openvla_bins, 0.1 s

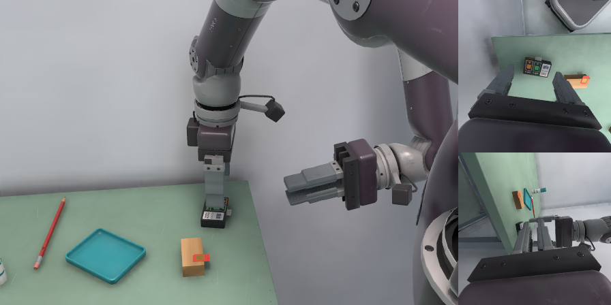R 99 56 798, -97 24 -5, -17 -81 -57, 16. L -18 51 867, 0 85 53, -10 53 -84, 80. Camera 572, 0 -84 -54

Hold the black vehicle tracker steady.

128 128 128 128 128 128 43 128 128 128 128 128 128 217
